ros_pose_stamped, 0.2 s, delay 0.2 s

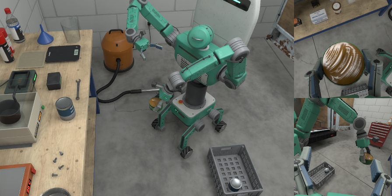R 397 -68 1029, -5 99 -9, 99 4 -9, 116. L 557 146 877, 38 -32 -87, -64 -76 0, 79. Base. Camera 1205 884 1998, -42 -53 -74, -79 62 0
right_pose: {position: {x: 0.3972, y: -0.0685, z: 1.0291}, orientation: {x: -0.533, y: -0.509, z: -0.442, w: 0.511}}
right_gripper: {position: 0.1160}
left_pose: {position: {x: 0.5575, y: 0.1464, z: 0.8774}, orientation: {x: 0.908, y: -0.332, z: 0.241, w: 0.086}}
left_gripper: {position: 0.0793}
base: {forward: 0.0000, left: 0.0000, turn_left: 0.000}

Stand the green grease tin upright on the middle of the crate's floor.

right_pose: {position: {x: 0.3972, y: -0.0684, z: 1.0291}, orientation: {x: -0.534, y: -0.510, z: -0.441, w: 0.510}}
left_pose: {position: {x: 0.5270, y: 0.1984, z: 0.7872}, orientation: {x: 0.935, y: -0.250, z: 0.244, w: 0.064}}
left_gripper: {position: 0.0700}
base: {forward: 0.0000, left: 0.0001, turn_left: 0.000}
